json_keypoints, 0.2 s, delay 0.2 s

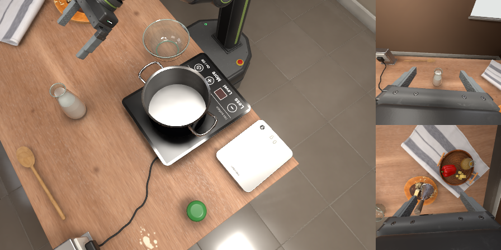R 723 -355 365, 0 0 -100, 0 -100 0, 110. L 760 272 344, 86 -5 -51, -6 -100 0, 110. Camera 784 802 907, -21 -28 -94, -82 57 1
{"right": {"points": [723.3, -354.8, 485.1, 722.9, -289.7, 365.1, 723.0, -419.7, 365.1]}, "left": {"points": [657.3, 277.7, 405.1, 756.4, 206.8, 343.8, 764.1, 336.6, 343.9]}}

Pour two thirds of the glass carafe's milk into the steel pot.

{"right": {"points": [725.5, -355.3, 488.1, 725.4, -290.4, 368.0, 725.5, -420.4, 368.2]}, "left": {"points": [661.4, 267.2, 404.3, 761.0, 196.5, 343.4, 768.6, 326.2, 343.9]}}
